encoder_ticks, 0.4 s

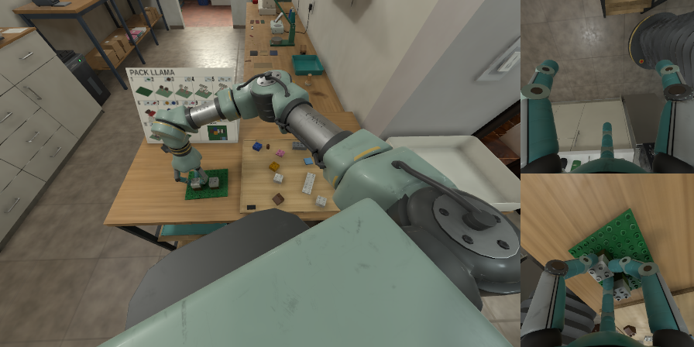R joints 85 6 -105 78 -113 87 -49, 504 28 888, -5 4 -100, 10 -99 -4, 22, tips 0 -24 146, 9 6 141, -19 13 146. L joints 16 110 1 121 -103 117 -99, 291 449 1166, 0 0 -100, 0 -100 0, 142, tips 0 82 147, 71 -41 147, -71 -41 147. Torso joints 416. Base. Head -27 56. Camera 88 -29 1438, 50 -25 -83, -45 -89 0
3018,2122,857,2939,758,3035,1485,22,0,-24,146,9,6,141,-19,13,146,2236,3297,2060,3428,872,3375,919,142,0,82,147,71,-41,147,-71,-41,147,416,0,0,2048,1743,2685

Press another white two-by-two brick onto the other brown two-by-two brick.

3001,2116,851,2923,752,3023,1484,7,0,-11,141,8,6,141,-9,-2,139,2228,3297,2064,3425,873,3373,918,142,0,82,147,71,-41,147,-71,-41,147,415,0,0,2048,1743,2685
